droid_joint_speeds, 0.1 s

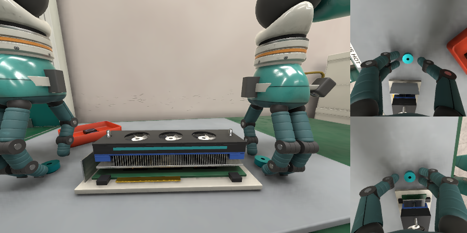R joints 110 72 -80 132 -87 81 85, 385 -159 28, 1 -1 -100, -100 1 -1, 41, tips 0 -29 145, 12 29 147, -12 29 146. L joints 99 79 -67 135 -87 86 81, 377 197 35, 1 0 -100, 100 1 1, 37, tips 0 28 146, 12 -27 147, -12 -27 147. Torso joints 382. Base. Camera 188 -2 140, 98 -2 -20, -2 -100 0

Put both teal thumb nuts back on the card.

[0.00, 0.00, 0.00, 0.01, -0.01, 0.00, 0.01, 0.78, 0.000, 0.000, 0.000, 0.000, 0.000, 0.000, 0.000, 0.000, 0.000, -0.04, -0.01, -0.02, 0.01, -0.06, -0.03, 0.01, 0.70, 0.000, 0.000, 0.000, 0.000, 0.000, 0.000, 0.000, 0.000, 0.000, 0.000, 0.000, 0.000, 0.00]
